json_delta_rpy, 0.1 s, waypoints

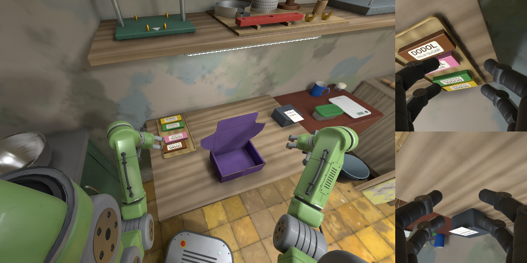R 581 -364 126, 52 -11 -85, 22 98 0, 43, tips 18 -30 147, 18 29 147, -18 29 147, -18 -30 147. L 468 309 120, 52 2 -85, -3 100 1, 53, tips 18 35 147, 18 -34 147, -18 -34 147, -18 35 147. Base. Camera 108 15 696, 63 13 -77, 20 -98 0

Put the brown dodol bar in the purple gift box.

{"right": {"position": {"x": 0.0, "y": 0.1, "z": -0.2}, "rotation": {"roll": 0.0, "pitch": -0.1, "yaw": 0.1}, "grip": 0.35, "thumb": {"thumb_x": 0.0, "thumb_y": -0.5, "thumb_z": -0.1}, "index": {"index_x": 0.0, "index_y": 0.3, "index_z": 0.1}, "middle": {"middle_x": 0.0, "middle_y": 0.3, "middle_z": 0.1}, "ring": {"ring_x": 0.0, "ring_y": 0.4, "ring_z": 0.0}}, "left": {"position": {"x": 8.3, "y": -8.1, "z": -7.7}, "rotation": {"roll": 0.3, "pitch": 0.7, "yaw": -13.5}, "thumb": {"thumb_x": 0.0, "thumb_y": -0.3, "thumb_z": -0.8}, "index": {"index_x": 0.0, "index_y": -0.3, "index_z": 0.0}, "middle": {"middle_x": 0.0, "middle_y": -0.3, "middle_z": 0.0}, "ring": {"ring_x": 0.0, "ring_y": -0.3, "ring_z": 0.1}}, "base": {"forward": 0.0, "left": 0.1, "turn_left": 0.0}}
